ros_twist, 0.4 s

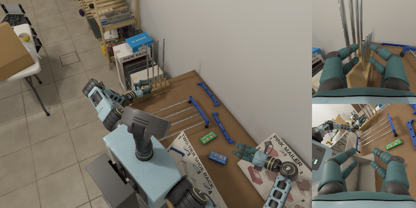R 452 -210 302, -10 92 -38, 74 -18 -64, 34, tips 19 -25 131, 19 25 131, -19 25 131, -19 -25 132. L 492 514 125, 100 0 1, 0 -100 0, 24, tips 19 20 131, 19 -20 131, -19 -20 131, -19 20 131. Base. Camera -133 -288 1273, 38 45 -81, 75 -66 -1

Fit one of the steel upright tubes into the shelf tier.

right_twist: {linear: {x: 0.000, y: 0.000, z: 0.000}, angular: {x: 0.00, y: 0.00, z: 0.00}}
right_gripper: {position: 0.034}
right_thumb: {thumb_x: 0.000, thumb_y: 0.000, thumb_z: 0.000}
right_index: {index_x: 0.000, index_y: 0.000, index_z: 0.000}
right_middle: {middle_x: 0.000, middle_y: 0.000, middle_z: 0.000}
right_ring: {ring_x: 0.000, ring_y: 0.000, ring_z: 0.000}
left_twist: {linear: {x: 0.011, y: 0.000, z: 0.002}, angular: {x: 0.00, y: 0.00, z: 0.00}}
left_gripper: {position: 0.024}
left_thumb: {thumb_x: 0.000, thumb_y: 0.000, thumb_z: 0.000}
left_index: {index_x: 0.000, index_y: 0.000, index_z: 0.000}
left_middle: {middle_x: 0.000, middle_y: 0.000, middle_z: 0.000}
left_ring: {ring_x: 0.000, ring_y: 0.000, ring_z: 0.000}
cmd_vel: {linear: {x: 0.000, y: 0.000}, angular: {z: 0.000}}
